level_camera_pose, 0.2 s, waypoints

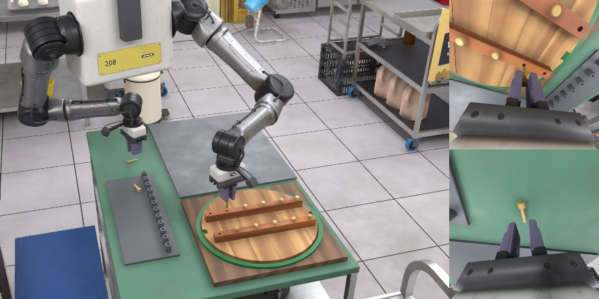R -306 1091 1845, 0 100 0, -61 0 79, 20. L 22 1021 1466, 0 100 0, -85 0 -52, 11. Base. Camera 1982, 1 51 86, 100 -1 0
R424773711500600500439500579020 L506755617500600500415500448011 B500500500

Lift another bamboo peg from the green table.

R424774711500600500439500580020 L506756617500600500415500448000
